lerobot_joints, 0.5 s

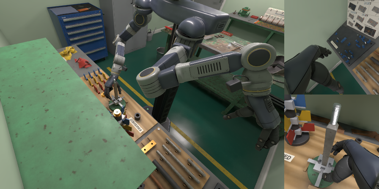R joints 52 39 -110 106 15 -51 70, 404 21 112, -7 43 -90, 98 18 1, 65, tips 15 6 125, 23 87 126, 6 86 126, -10 41 60, -22 40 55. L joints 28 86 57 105 -72 -93 -34, 179 620 423, 0 0 -100, 2 -100 0, 96, tips 15 12 123, 21 -106 124, 4 -106 125, -13 -107 122, -28 -104 102. Torso joints 731. Base. Camera 584 617 791, -38 -56 -74, -86 50 7
{"right_j1.pos": 52.1, "right_j2.pos": 39.4, "right_j3.pos": -110.4, "right_j4.pos": 106.4, "right_j5.pos": 14.9, "right_j6.pos": -50.7, "right_j7.pos": 70.0, "right_grip.pos": 68, "right_thumb_x.pos": 15.3, "right_thumb_y.pos": 6.3, "right_thumb_z.pos": 124.6, "right_index_x.pos": 23.3, "right_index_y.pos": 86.6, "right_index_z.pos": 125.7, "right_middle_x.pos": 5.7, "right_middle_y.pos": 85.9, "right_middle_z.pos": 125.5, "right_ring_x.pos": -10.1, "right_ring_y.pos": 41.1, "right_ring_z.pos": 60.5, "right_little_x.pos": -21.8, "right_little_y.pos": 39.9, "right_little_z.pos": 54.9, "left_j1.pos": 27.7, "left_j2.pos": 86.3, "left_j3.pos": 57.3, "left_j4.pos": 105.0, "left_j5.pos": -71.6, "left_j6.pos": -93.0, "left_j7.pos": -34.5, "left_grip.pos": 100, "left_thumb_x.pos": 15.1, "left_thumb_y.pos": 12.0, "left_thumb_z.pos": 123.1, "left_index_x.pos": 21.1, "left_index_y.pos": -105.7, "left_index_z.pos": 124.2, "left_middle_x.pos": 4.0, "left_middle_y.pos": -106.2, "left_middle_z.pos": 125.3, "left_ring_x.pos": -12.5, "left_ring_y.pos": -106.9, "left_ring_z.pos": 121.5, "left_little_x.pos": -28.1, "left_little_y.pos": -104.4, "left_little_z.pos": 102.2, "t1.pos": 731.0, "forward.pos": 0.0, "left.pos": 0.0, "turn_left.pos": 0.0}

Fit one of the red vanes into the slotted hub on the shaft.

{"right_j1.pos": 52.2, "right_j2.pos": 40.2, "right_j3.pos": -109.9, "right_j4.pos": 107.2, "right_j5.pos": 16.1, "right_j6.pos": -51.2, "right_j7.pos": 69.6, "right_grip.pos": 67, "right_thumb_x.pos": 15.3, "right_thumb_y.pos": 6.9, "right_thumb_z.pos": 124.7, "right_index_x.pos": 23.2, "right_index_y.pos": 86.9, "right_index_z.pos": 125.7, "right_middle_x.pos": 6.7, "right_middle_y.pos": 86.0, "right_middle_z.pos": 125.5, "right_ring_x.pos": -10.1, "right_ring_y.pos": 40.0, "right_ring_z.pos": 65.5, "right_little_x.pos": -21.3, "right_little_y.pos": 38.8, "right_little_z.pos": 59.6, "left_j1.pos": 27.7, "left_j2.pos": 86.3, "left_j3.pos": 57.3, "left_j4.pos": 105.0, "left_j5.pos": -71.6, "left_j6.pos": -93.0, "left_j7.pos": -34.5, "left_grip.pos": 100, "left_thumb_x.pos": 15.1, "left_thumb_y.pos": 12.0, "left_thumb_z.pos": 123.1, "left_index_x.pos": 21.1, "left_index_y.pos": -105.6, "left_index_z.pos": 124.2, "left_middle_x.pos": 4.0, "left_middle_y.pos": -106.2, "left_middle_z.pos": 125.3, "left_ring_x.pos": -12.5, "left_ring_y.pos": -106.9, "left_ring_z.pos": 121.5, "left_little_x.pos": -28.1, "left_little_y.pos": -104.4, "left_little_z.pos": 102.2, "t1.pos": 730.9, "forward.pos": 0.1, "left.pos": 0.0, "turn_left.pos": 0.0}
